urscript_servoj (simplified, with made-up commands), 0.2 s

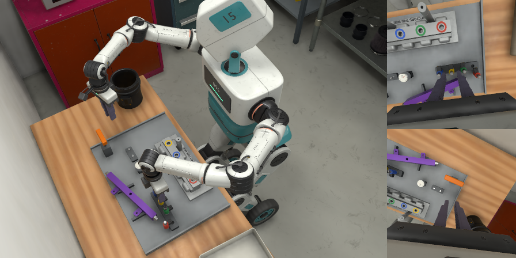R joints 113 26 -98 69 -72 99 -155, 545 -173 219, 0 0 -100, 30 -95 0, 19. L joints 110 35 -109 87 -73 83 -129, 513 195 108, 0 0 -100, -4 100 0, 34. Torso joints 279. Base. Camera 652 873 1464, -24 -53 -81, -88 47 -5
right: servoj([1.9699, 0.4589, -1.7117, 1.2069, -1.2499, 1.7315, -2.7006])
right: rq_move(216)
left: servoj([1.9146, 0.6184, -1.9110, 1.5258, -1.2818, 1.4512, -2.2553])
left: rq_move(188)
set_torso([0.279])
set_base([0.000, 0.000, 0.0000])

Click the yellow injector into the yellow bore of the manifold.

right: servoj([1.9697, 0.4579, -1.7117, 1.2054, -1.2499, 1.7318, -2.7012])
left: servoj([1.8952, 0.6197, -1.9167, 1.5307, -1.2965, 1.4317, -2.2516])
set_base([0.000, 0.000, -0.0001])
